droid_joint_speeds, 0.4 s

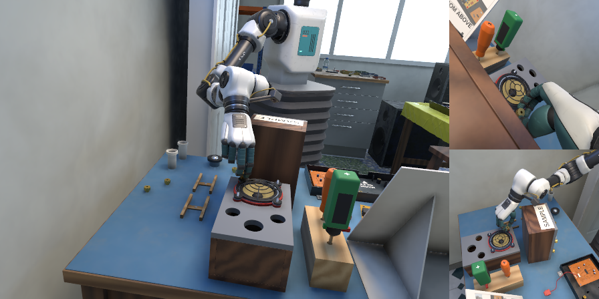R joints 15 42 94 30 -73 21, 503 -495 140, 0 0 -100, 95 -32 0, 6, tips 14 38 123, 24 63 126, 5 55 123, -10 41 57, -22 41 52. Torso joints 391. Base. Camera 1092 -833 456, -84 41 -36, 41 91 7

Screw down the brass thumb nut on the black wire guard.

[0.00, 0.00, 0.00, 0.00, 0.00, 0.00, 1.00, -0.005, -0.018, 0.004, 0.003, 0.011, 0.003, -0.001, 0.003, 0.001, 0.000, 0.003, 0.002, -0.001, 0.000, 0.003, 0.000, 0.000, 0.000, 0.000]
